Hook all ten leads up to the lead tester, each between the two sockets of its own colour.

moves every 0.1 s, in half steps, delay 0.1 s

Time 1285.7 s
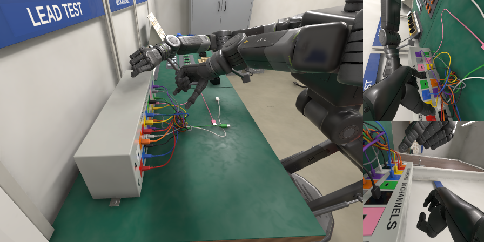C534 R454559406417542463521463410006t517532606i518562608m506543574r490540566l479539559e547550495 L498571389439574473541500409064t515506625i515398625m507456574r490459565l479461559e563514308

hold
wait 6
R501500523 L507502504500492500500t501496501i500511502
R499500546499502498500 L515506508501482498500t501491501i500516500
R497502572501502496500 L522512512501474498500t500487501i500516496e480502529
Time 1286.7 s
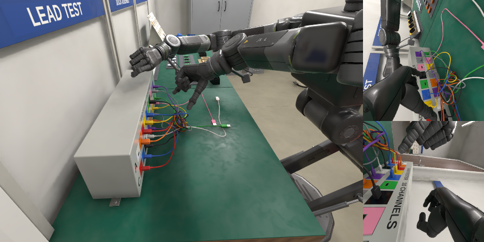C534 R454559407417542463521463410006t517532606i518562608m506543574r490540566l479539559e547550495 L498572389440574472543500410069t515511623i515397624m507456574r490459565l479461559e563514309

R496502585 L526512515502468499500t500488499i500512489e476500537
R495504595501502496500 L530512516502466499500t500489493i501512484
R497506595501502496500e521502542 L530514516501464498500t500488486i501510488
R498502589501502496500 L529514514501464498500t500490484i501510494
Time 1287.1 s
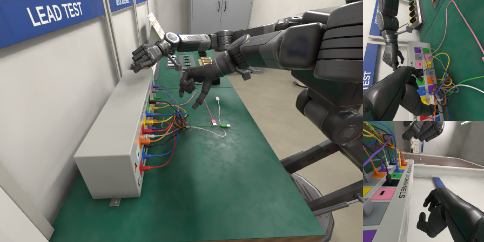C534 R453560423418545464519462409006t517532606i518562608m506543574r490540566l479539559e551552503 L503575391447576462560501420042t515495623i516419614m507456574r490459565l479461559e558515316

R498502576 L529514514501464498500t501491489i501509499
R498502557501502498500 L529514514503464497500t501489495i500505500
R500502540 L529516514503464497500t501489498i500504500
R499498519 L529516512501464498500t500494498i501508497m500500499
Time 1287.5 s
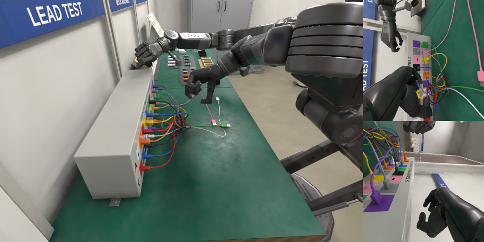C534 R452561439419547465517462409006t517532606i518562608m506543574r490540566l479539559e555552509 L509578394460578451578501437023t517481607i517431608m507456574r490459565l479461559e553517326

R500498506 L531518512501464498500t500503500i500501500m499500500e480512558
L531520514502464499500t500501500
L531524514504464499500t500498500i500501500
L532526515504464499500t501486496i502513494m500500498r500500498l500500498
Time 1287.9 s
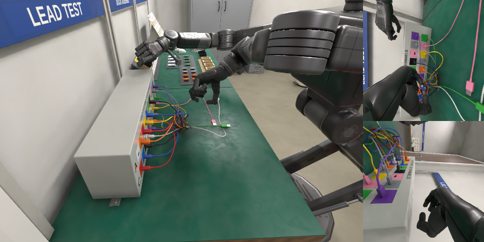C534 R451562442419547466517463409006t517532606i518562608m506543574r490540566l479539559e555552510 L515582396474579444591500458018t517478606i517433608m506456574r490459565l479461559e549520337

L532530515504464499500t501498500i500499500m501500501r500501501l500500501
L532530515502464499500e490530555
L532530515502464499500t500505502e493518552
R504496499 L531530514502466499500e496506556
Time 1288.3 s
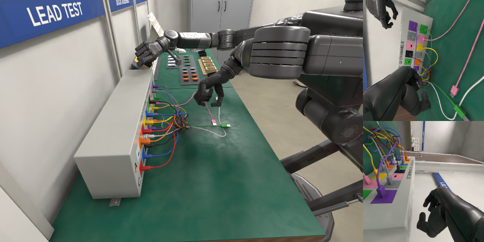C534 R451562442419547466517463409006t517532606i518562608m506543574r490540566l479539559e555552510 L522588400489581442598500482011t518472606i518435607m507456574r490460566l478461560e546526347

L529530514504468501500e499504551
L524534510502474501500e499514538
L517538507502480499500e499526525
L511542503
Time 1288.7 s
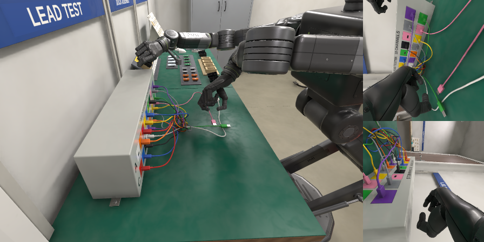C534 R452561442419547466517463409006t517532606i518562608m506543574r490540566l479539559e556552510 L528595403502582442600501504014t517474606i517432608m507456575r490460566l478461560e546528357

L504536501
L504522499
hold
hold
